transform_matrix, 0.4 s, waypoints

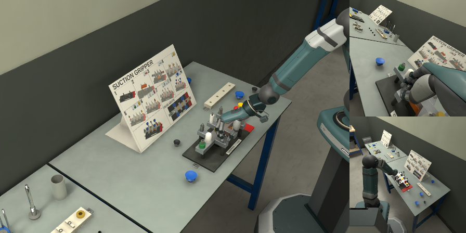R 551 -108 919, 18 13 -97, 87 -48 10, 6, tips 14 36 124, 24 55 126, 6 58 126. Base. Camera 1161 869 1906, -29 -73 -62, -94 34 5
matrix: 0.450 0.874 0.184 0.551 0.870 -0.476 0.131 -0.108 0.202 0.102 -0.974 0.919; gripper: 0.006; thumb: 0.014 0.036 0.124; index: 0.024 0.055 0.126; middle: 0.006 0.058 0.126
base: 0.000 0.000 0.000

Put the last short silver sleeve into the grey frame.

matrix: 0.452 0.873 0.184 0.551 0.869 -0.477 0.129 -0.108 0.200 0.102 -0.974 0.919; gripper: 0.010; thumb: 0.014 0.033 0.125; index: 0.024 0.059 0.126; middle: 0.006 0.061 0.126
